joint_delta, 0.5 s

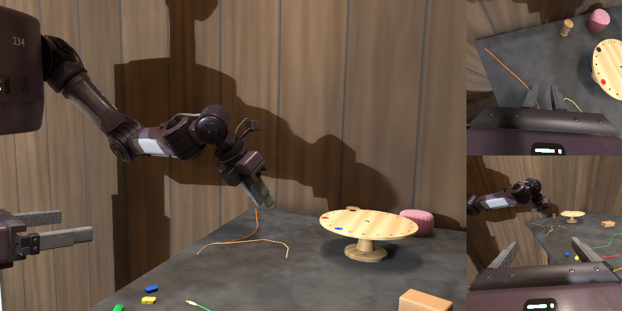R joints -12 86 -40 111 25 38 -122, 430 -228 909, 55 83 -8, 83 -55 1, 110. L joints 42 8 -46 73 37 -90 -127, 666 136 876, 45 34 -83, 75 -65 15, 26. Torso joints 701. Camera 819 -752 1101, -24 96 -14, 97 24 0

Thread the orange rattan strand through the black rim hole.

L534473652394610355571500
